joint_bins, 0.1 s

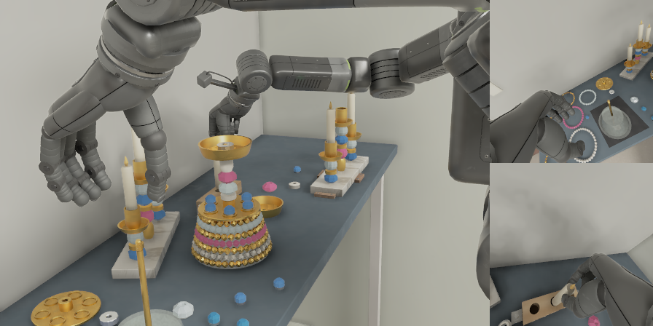R joints 58 39 -58 85 30 -80 83, 606 -275 132, 13 15 -98, 75 -66 0, 5, tips 15 32 124, 15 61 125, 6 44 64, -10 41 57, -22 41 52. L joints 48 116 -43 120 113 -50 13, 328 435 336, 0 -20 -98, -100 0 0, 47, tips 15 -16 124, 21 -78 126, 4 -78 125, -12 -78 122, -27 -80 109. Torso joints 363. Base. Camera 13 841 518, 40 -86 -32, -91 -41 -5

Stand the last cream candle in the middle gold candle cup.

127 137 132 139 132 124 128 0 128 128 128 128 128 128 128 129 127 127 129 127 128 129 127 128 128 128 128 128 128 128 127 128 128 128 128 128 128 128 128 128 128 128 128 128 128 128 128 128 128 128
